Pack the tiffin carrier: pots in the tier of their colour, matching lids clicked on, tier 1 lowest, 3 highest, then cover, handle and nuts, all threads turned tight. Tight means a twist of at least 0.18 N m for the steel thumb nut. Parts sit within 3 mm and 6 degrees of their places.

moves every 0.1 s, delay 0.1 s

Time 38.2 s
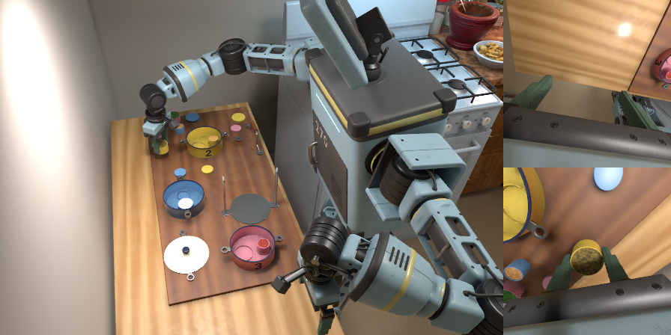C543 R422751552499600500463499407048e489683590 L534709366500600500476500597110e605671341

R545488518501466499500
R551503520501459499500
R549509518500461499500
R540509514500473499500
R528506510499487500500
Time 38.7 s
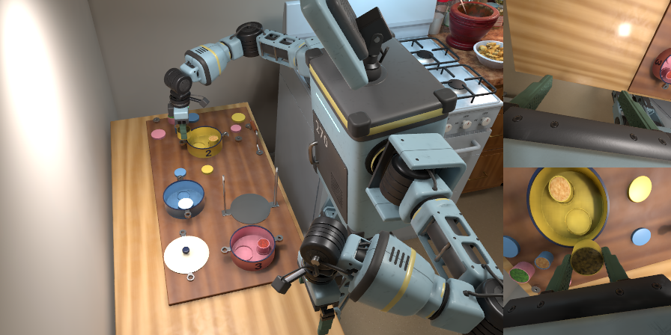C543 R446750562499600501525501403048e505681609 L534709366500600500476500597110e605671341

R515504506
R505501502500499499500
hold
hold
R500512500
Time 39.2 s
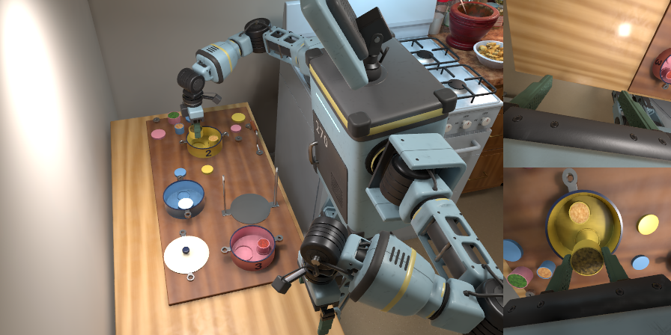C543 R450751563500600500529500404048e508680611 L534709366500600500476500597110e605671341

R501524500e496504497
R500529499
R499526499
R500520500
R501512500
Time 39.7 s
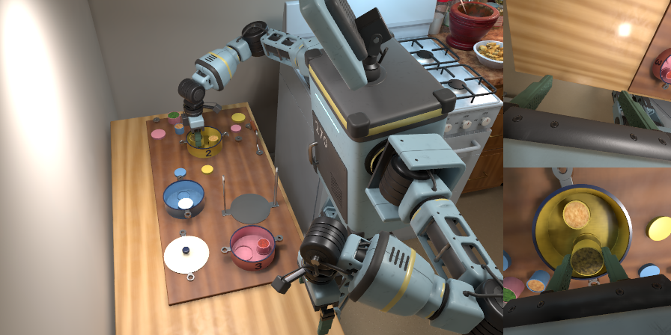C543 R450764563500600500529500404048e506684609 L534709366500600500476500597110e605671341

R500505500
R500502500
hold
hold
R500500500500500500510
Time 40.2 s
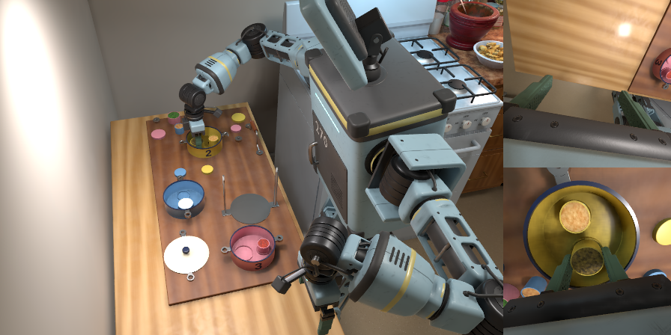C543 R450766563500600500529500404048e506684609 L534709366500600500476500597110e605671341

hold
hold
hold
R500498500
R500488500
R499476502
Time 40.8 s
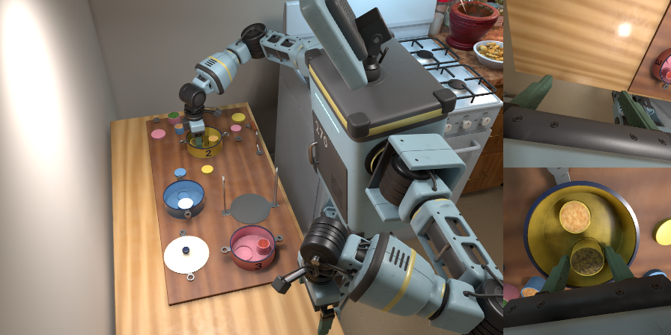C543 R450765563500600500529500404058e506684609 L534709366500600500476500597110e605671341

R494465510500501500500
R487462521500504500510
R478476535500515500500
R471495546500526500500
R467506552500534500500e493500495
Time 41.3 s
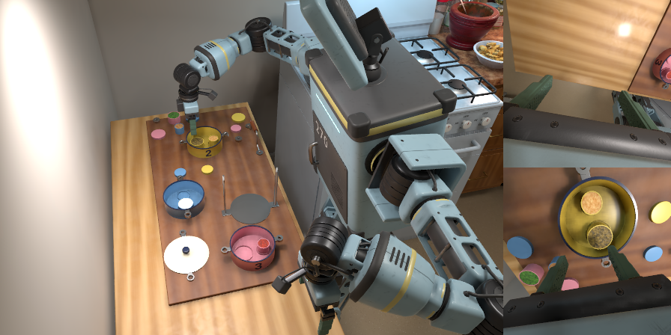C543 R441750577500600500508500400068e508680612 L534709366500600500476500597110e605671341

R467509552500536500500e488501491
R468509550501533500500
R471510548501528500500
R476508538501518501500
R483506526501508501500
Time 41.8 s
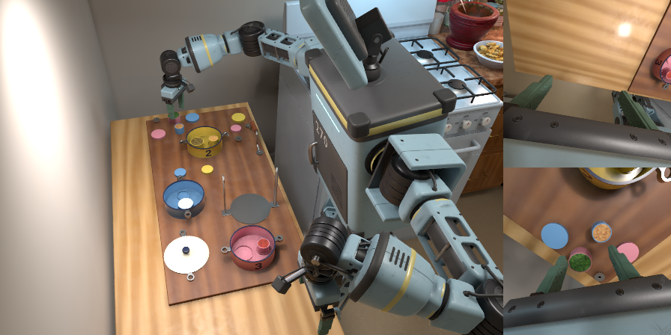C543 R426754601500600500456500410068e500683604 L534709366500600500476500597110e605671341

R491503512
R498501503
R500500500
hold
R500502500
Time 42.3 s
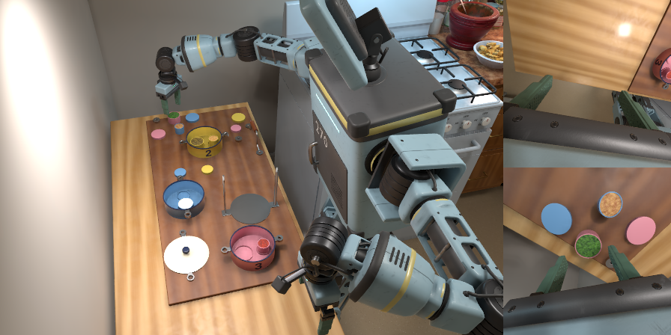C543 R423755606500600500453500412068e498684602 L534709366500600500476500597110e605671341

R501508498
R502516496
R501520496
R500520499500500500487
R500516500
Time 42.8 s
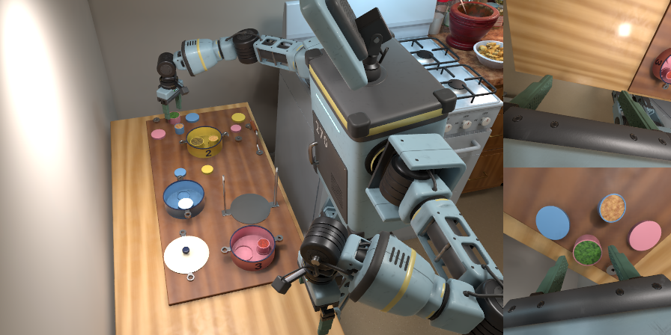C543 R423763604500600500453500412068e498687600 L534709366500600500476500597110e605671341

R500511500
R500505500
hold
hold
R500500500500500499491
